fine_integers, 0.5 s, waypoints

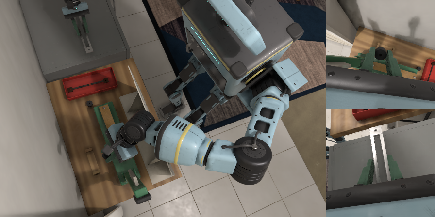R 408 -467 59, 14 70 -70, 98 -20 -1, 31. L 608 127 291, 54 -3 -84, -10 -99 -3, 25. Base. Camera 637 288 1264, -27 -19 -94, -83 55 12
40763,-46743,5912,-19537,-15848,-8128,3133,60822,12673,29119,30033,-1652,8904,2526,0,0,0

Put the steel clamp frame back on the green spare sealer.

41876,-41474,12912,-19555,-15870,-8105,0,60788,12715,29105,30097,-1548,8712,20,-23,39,0
